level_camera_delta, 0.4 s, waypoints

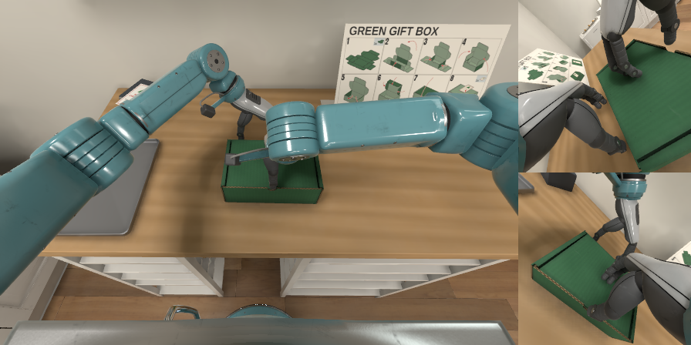R 31 420 302, 0 99 -10, 3 10 99, 58, tips 15 11 124, 21 84 125, 4 85 125. L 0 440 436, 0 100 0, -100 0 -3, 80, tips 15 1 124, 21 -94 126, 4 -94 125. Base. Head 0 54. Camera 511, 0 81 58, 100 0 0

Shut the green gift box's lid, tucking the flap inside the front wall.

R501496499499499500494t500504500i500495500m500495500 L497489503501498500493t500494500i500504500m500506500
